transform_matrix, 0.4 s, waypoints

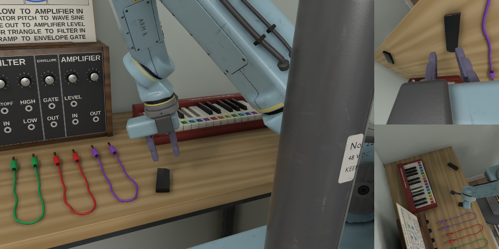R 417 83 76, -10 -23 -97, 35 90 -25, 34. Camera -220 361 415, 84 -41 -37, -42 -91 4
matrix: -0.933 0.347 -0.096 0.417 0.360 0.903 -0.233 0.083 0.005 -0.252 -0.968 0.076; gripper: 0.034

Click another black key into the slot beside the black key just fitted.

matrix: -0.920 0.379 -0.103 0.413 0.392 0.891 -0.229 0.085 0.005 -0.251 -0.968 0.056
